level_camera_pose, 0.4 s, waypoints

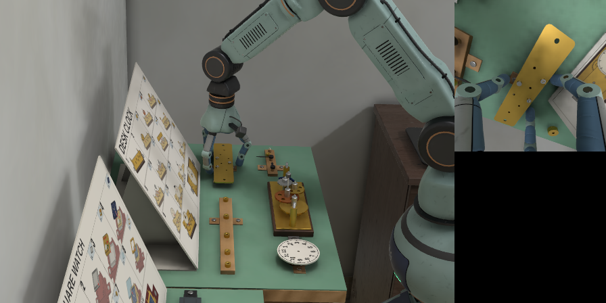R 14 864 1603, 0 100 0, -100 0 -2, 76, tips 0 -47 146, 39 23 146, -40 23 146. Base. Camera 1687, 2 46 89, 100 -4 0
R504716651500600500400500498076t500500500i500500500m500500500 B500500500

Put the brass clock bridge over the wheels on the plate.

R503716651500600500400500498065t500505502i495497500m505497500 B501499500
